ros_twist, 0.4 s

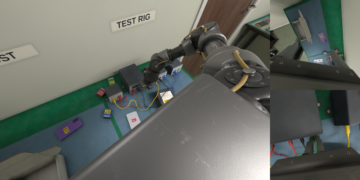R 449 -405 44, 24 -4 -97, -17 -99 0, 11. L 479 279 482, 0 0 -100, 76 -65 0, 110. Base. Camera 105 -43 771, 43 -34 -84, -62 -79 0

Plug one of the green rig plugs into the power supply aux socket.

right_twist: {linear: {x: 0.024, y: -0.005, z: 0.000}, angular: {x: 0.00, y: 0.00, z: 0.00}}
right_gripper: {position: 0.000}
left_twist: {linear: {x: 0.000, y: 0.000, z: 0.000}, angular: {x: 0.00, y: 0.00, z: 0.00}}
left_gripper: {position: 0.110}
cmd_vel: {linear: {x: 0.000, y: 0.000}, angular: {z: 0.000}}
